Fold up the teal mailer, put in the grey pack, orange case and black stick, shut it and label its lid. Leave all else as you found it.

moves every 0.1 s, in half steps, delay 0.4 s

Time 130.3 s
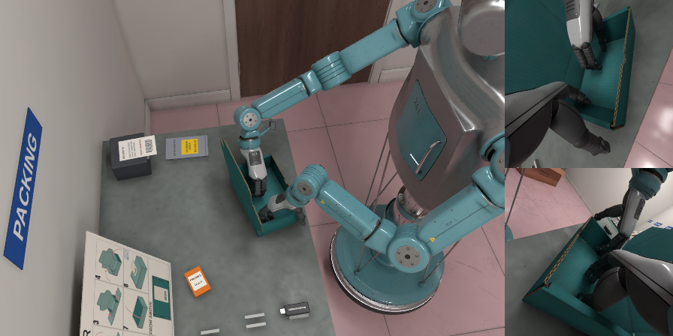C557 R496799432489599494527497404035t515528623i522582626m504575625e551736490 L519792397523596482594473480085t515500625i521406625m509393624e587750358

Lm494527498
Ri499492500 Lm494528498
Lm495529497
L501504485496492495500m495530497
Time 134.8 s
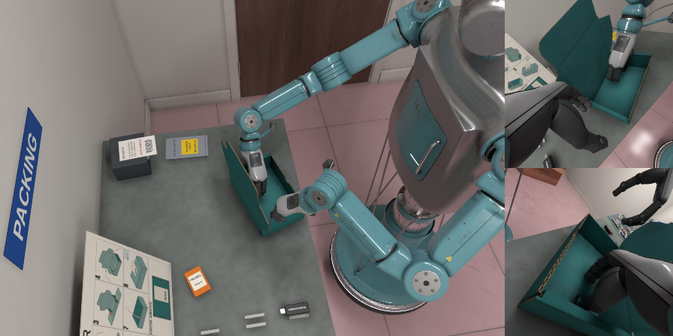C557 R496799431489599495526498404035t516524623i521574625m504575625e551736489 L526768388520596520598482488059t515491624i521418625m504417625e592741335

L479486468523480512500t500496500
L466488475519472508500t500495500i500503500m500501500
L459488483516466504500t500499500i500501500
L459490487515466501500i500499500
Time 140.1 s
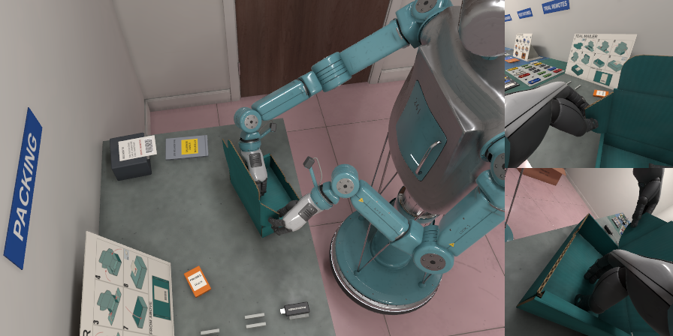C557 R496799431489599495526498404035t516524623i521573625m504575625e551736489 L509768388441577526539500592000t515460624i520447625m504448626e603760364

hold
L497500514498504499500t501489496i500509497m501503498
L497500526497506501500t500496499i500503499m500501499
L499500536495508504500t500501500i500500499m500499500
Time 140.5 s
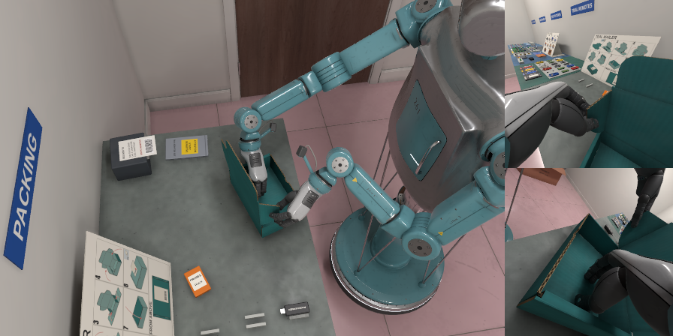C557 R496799431489599495526498404035t516524623i521573625m504575625e551736489 L510768391436575514521500598000t515461624i520446625m504449625e601760371

L496500541493512505500t499501500i500500499
L481504540489516508500t499502499i500501499m500498500
L460504536485520510500t498501499i500503498m500497500
L447510531485522510500t497503499i500504498m500493500
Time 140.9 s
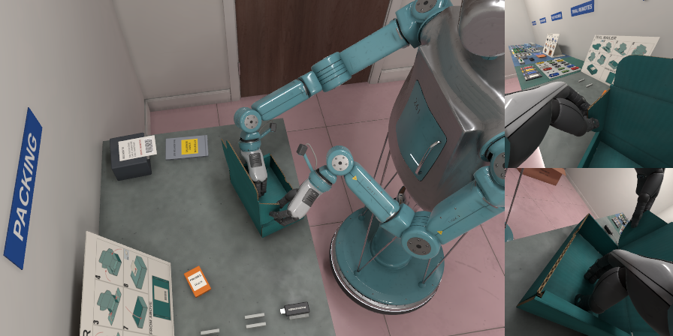C557 R496799431489599495526498404035t516524623i521573625m504575625e551736489 L510768394436575514523501597000t516461624i521444626m504449625e601760372

L442518523488520509500t498508500i501499498m500487501e473486490
L444524511488518509500t499514500i501487499m500483500e476486485
L452528501489516508500t500510500i502485499e482490483
L464524499493512505500i501487500
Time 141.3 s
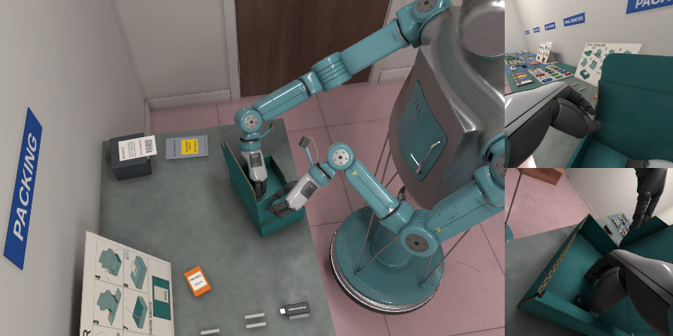C557 R496799431489599495526498404035t516524623i521573625m504575625e551736489 L504769401432572515534513593008t516465624i520440625m504445625e598759373

L476518498495508504500i501490500
L487512500i501493501
Li501495502
L494504499
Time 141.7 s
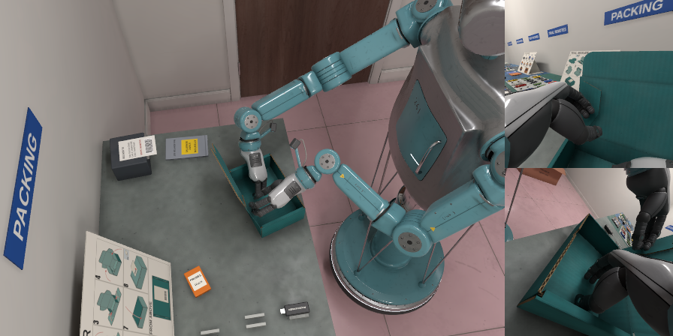C557 R496799431489599495526498404035t516524623i521574625m504575625e551736489 L496773403430569517542522588033t515477624i521430623m504429625e594757370

L494504499i501497502
Li501498501
hold
L501500498501500498500i500499501
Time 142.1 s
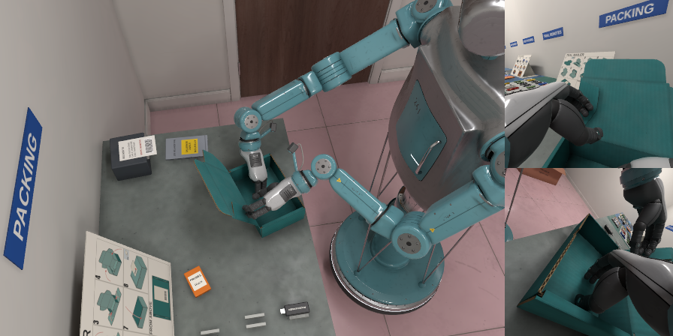C557 R496799431489599495526498404035t516524623i521574625m504575625e551736489 L494774403429568517544524587037t515478624i521425624m504428625e594757370

L532482492509490491500
L564466482517480486500i500499501
L576470464518480483500
R503524511 L570484449514486483500i500501500e538514471
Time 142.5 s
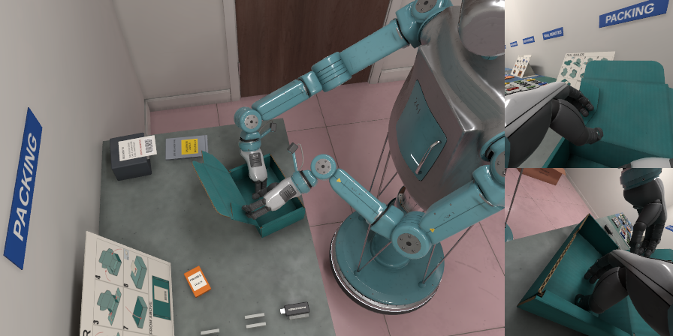C557 R496799431489599495526498404035t516524623i521574625m504575625e551736489 L494774403429568517544524587037t515478624i522425625m504428625e595757370

R504494509505494498500 L554498459506506485500
R506456510506488497500 L538506480497526489500i500503499
R504418502505484496500t499497500i501500500m500501500 L530508495492534494500
R504406500503484495500 L530506500489536494500
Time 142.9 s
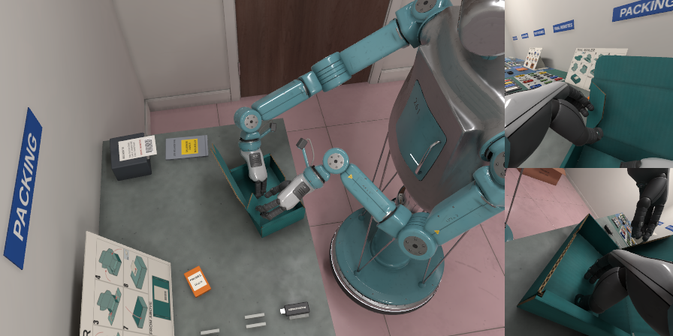C557 R496799431489599495526498404035t516524623i521574625m504575625e551736489 L509768396434573518535509593037t515478624i522425626m504428625e602760367

R499414511502494492500 L527510501490536493500
R494426524502504488500 L522510501492536494500
R490448536501514485500 L522508501491536495500e514480440
R489470542500524484500 L525508500491538495500
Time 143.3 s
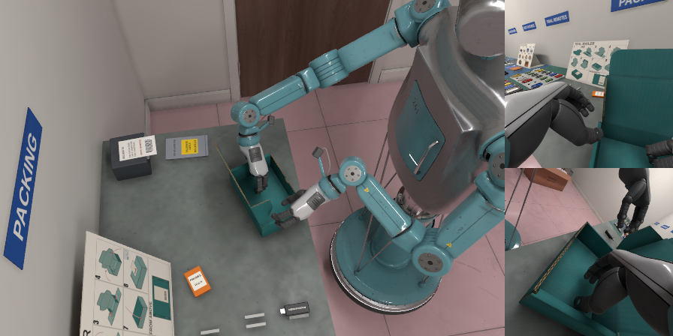C557 R497788432492600498535501406040t515519624i521575625m504575625e548732491 L515769394443577526552510585035t515478624i521428625m504428625e608760356

R486484543500528484500 L524508502491538495500
R485490544500528484500 L523510503492536494500
R487490545500528484500 L521510502491536495500
R487492545501528485500 L519508503489536494500
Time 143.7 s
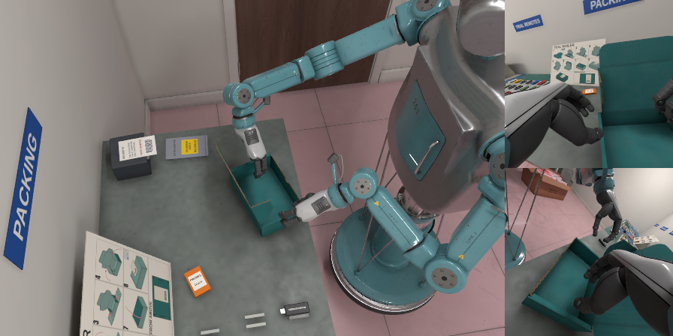C557 R496774437501600499530499405041t515518624i522575625m504575625e546728496 L521771395454582535573513567035t515478624i521428625m504428625e612756344

R487492545500528487500 L514506508488536493500
R485492544500528487500 L508506511485534494500t500501500i500499500
R487492545500528487500 L499508515482532495500
R488490543499528486500 L492506519480530494500m500499500e456478492
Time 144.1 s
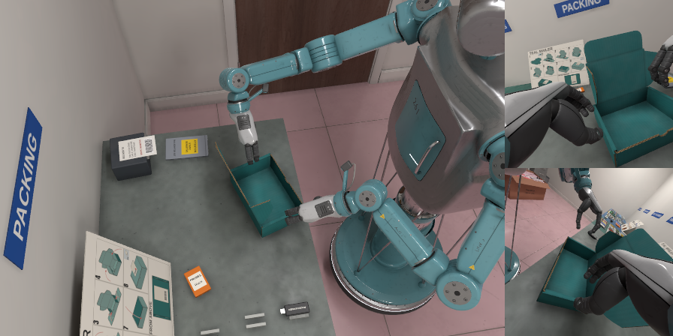C557 R494771447512599497509496400041t515518624i522575625m504575625e546728502 L526773396468586540589513544035t515478624i521428625m504428625e613751334

R487492541499528486500 L488504523478530495500
R486492535499528486500e498490524 L484504525475530496500t500501500i500499500m500498500
R482490529499528486500 L483504527475528496500
R481488524498528487500i500501500 L483504527476528494500
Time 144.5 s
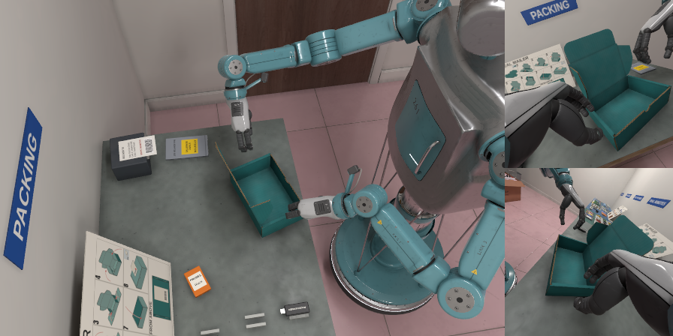C557 R491769456521598494488497401041t515518624i522575625m504575625e547728507 L528775398481592535597513519036t515479624i522427625m504428625e607746331

R478490511495528488500 L483504527476528494500
R478490504494528490500 L484504525475528496500t500501500i500499500
R477490497494528490500 L483508527477530497500
R474488493494530490500t500499500m500501500 L481510526477530497500
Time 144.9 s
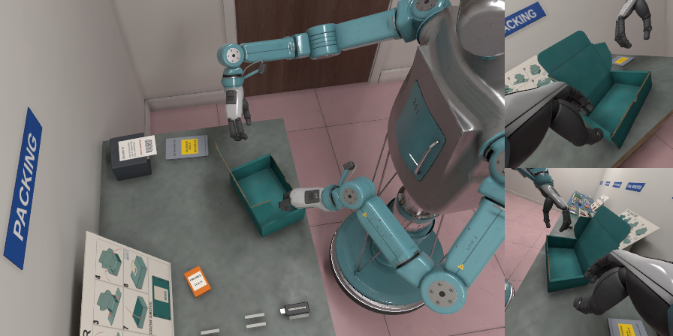C557 R488767463530595488467498406041t515518624i522575625m504575625e547726511 L525776403490597521599511496038t515480624i522426625m504426625e596743334

R473488488491530491500 L481516526479530498500
R472490485490528493500 L482522525482532499500t500501500m500499500
R473490483490528493500 L479532523486534501500
R474488481491530491500t500499500i500501500m500501500 L478542520489534503500
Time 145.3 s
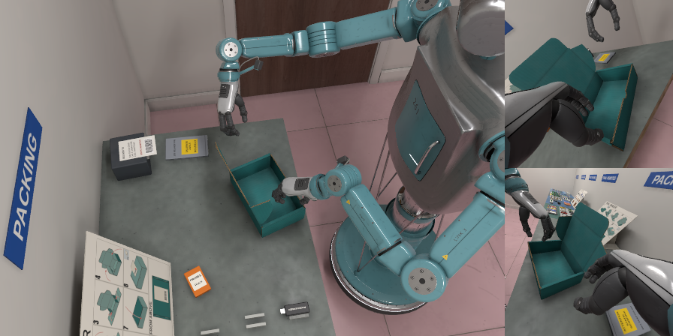C557 R483764463534591477448498415042t515518624i522576625m504575625e546725511 L522777408497600505596504473040t515480624i522426625m504426625e586739339

R474490481493530492500 L480556516494530503500
R474490481493528492500t500499500i500502500 L486566513496524503500
R473490483490528493500 L493564505499514502500
R473490483490530493500t500499500 L499556502
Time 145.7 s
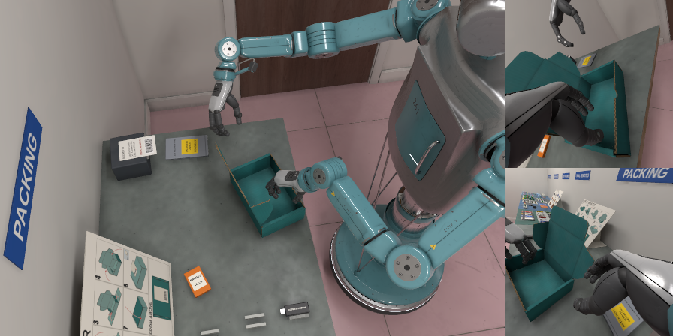C557 R477762459533587464431497428043t515518624i522576625m504576625e546725509 L517783413497600492587499450041t515481624i522426625m504425625e581737344

R475490484491530491500 L500542500
R477490483493526492500 L502528501
R483492489495516497500 L504520497i500498500
R493498496498506499500 Li500496501
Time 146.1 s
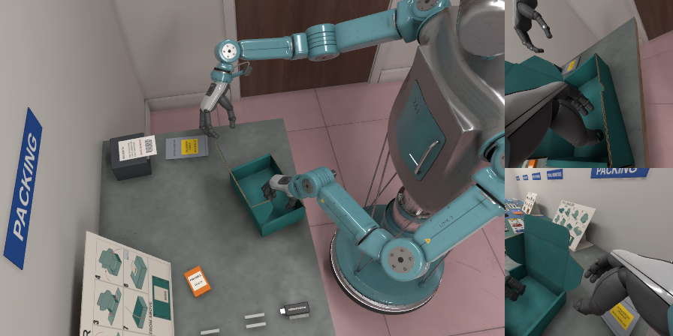C557 R471759454529582450415498447045t515517624i522578625m504577625e546726508 L514797415494599491579499438041t515481624i522425625m504425625e581740348

hold
Lt501501501i500495501
R498502499
Lt502501501i501494501
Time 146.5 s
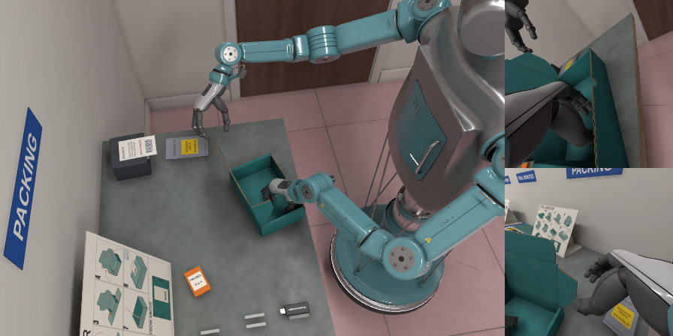C557 R467757452525579444409499458046t515516624i522578625m504577625e546726506 L514799415493599492579501438040t514481624i521428624m504425625e582741348

R500514491500504500500t500501500i499499500 Li501494502
R506534476498508499500t501505500i499497500m500498500 Li501493502
R510546469498508499500t500502500i500498500 Lt502502501
R508540472500506500500t500504500i500495500m500495500 Li501492501
R506534476t500508500i500490500m500491500 Li501491501
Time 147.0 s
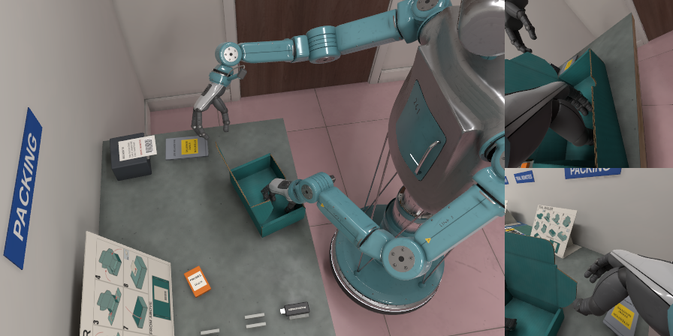C557 R468758451525579444409500459046t515517624i521577625m504577625e546727507 L514799415493599492579500438039t514480624i521427625m504425625e582741348

R505530478t500501500i500499500m499500500 Lt502503500
R504522484t500506499i500497499m500499499 Li501491501
Rt500502500i500495500m500496500 Li501490501
R498504499i500496500m500496500 Lt502503500
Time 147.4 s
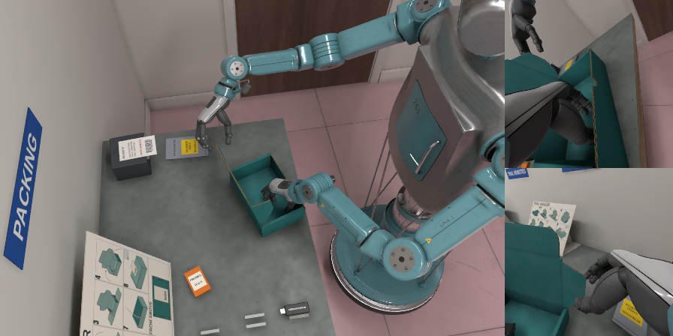C557 R470766445522579442407500463034t515522624i521571625m504572625e549732504 L514799415493599492579501438039t515480625i521427625m504425625e582741348

Rt500502501i500496501m500496501 Lt502504500i501489501
Rt500503500i500495500m500495500
Rt500504500i500494500m500495500 Li501488501
Rt500504500i500493500m500495500
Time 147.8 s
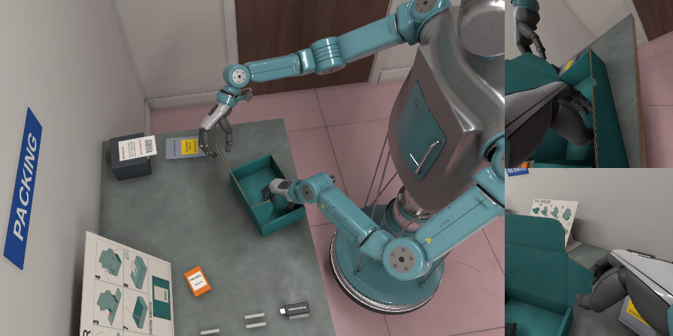C557 R471769443522579442407500463026t515526624i521566625m504568625e550734503 L514799415493599492578501438040t515481624i521427625m504425625e582741348

Rt500504500i500494500m500495500 Li501487501
Rt500504500i500494500m500495500
Rt500504500i500493500m500495500 Lt501502501
Rt500504500i500494499m500495500 Li501486501
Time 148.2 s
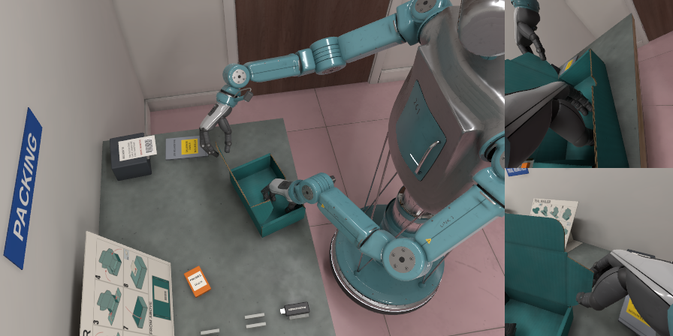C557 R471769443522579442407500463015t515530624i521559626m504562625e550734503 L514799415492599492578501438041t516482624i521427625m504425625e582741348

Rt500504500m500495500
Rt500504500i500498499m500494500
Rt500503499i500497499m500499499
Rt500508497i499493497m500499498
